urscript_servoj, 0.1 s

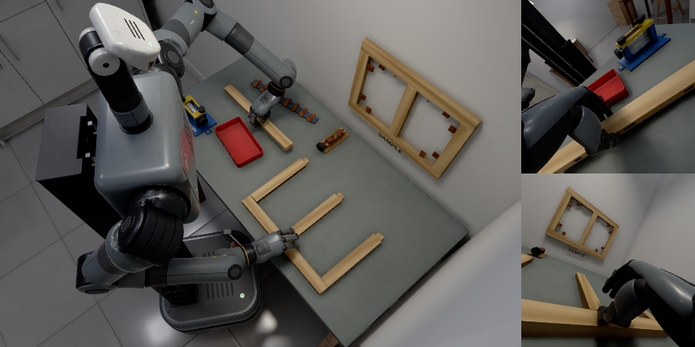R joints -49 2 -14 115 121 -16 -115, 347 -96 45, 61 29 -74, 77 -1 63, 25, tips 17 26 123, 25 67 124, 6 67 124, -13 40 67. L joints 36 76 -73 96 107 -76 -134, 343 391 40, 0 0 -100, 88 48 0, 29, tips 16 -25 123, 26 -70 124, 6 -70 124, -13 -41 57. Torso joints 786. Base. Camera 251 -516 1226, 4 49 -87, 99 -16 -5
servoj([-0.8610, 0.0305, -0.2498, 2.0158, 2.1042, -0.2817, -2.0054]) # right
rq_move(190) # right
set_thumb([0.017, 0.026, 0.123]) # right
set_index([0.025, 0.067, 0.124]) # right
set_middle([0.006, 0.067, 0.124]) # right
set_ring([-0.013, 0.040, 0.067]) # right
servoj([0.6205, 1.3329, -1.2747, 1.6769, 1.8672, -1.3254, -2.3444]) # left
rq_move(178) # left
set_thumb([0.016, -0.025, 0.123]) # left
set_index([0.026, -0.070, 0.124]) # left
set_middle([0.006, -0.070, 0.124]) # left
set_ring([-0.013, -0.041, 0.057]) # left
set_torso([0.786])
set_base([0.000, 0.000, 0.0000])

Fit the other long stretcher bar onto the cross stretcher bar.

servoj([-0.8580, 0.0252, -0.2462, 2.0052, 2.1033, -0.2856, -2.0087]) # right
rq_move(156) # right
set_thumb([0.015, 0.014, 0.124]) # right
set_index([0.025, 0.068, 0.124]) # right
set_middle([0.006, 0.068, 0.124]) # right
servoj([0.6678, 1.4339, -1.2639, 1.7854, 1.9214, -1.3594, -2.3095]) # left
rq_move(218) # left
set_thumb([0.020, -0.052, 0.114]) # left
set_index([0.025, -0.056, 0.120]) # left
set_middle([0.006, -0.056, 0.119]) # left
set_ring([-0.013, -0.042, 0.057]) # left
set_base([0.000, 0.000, 0.0001])
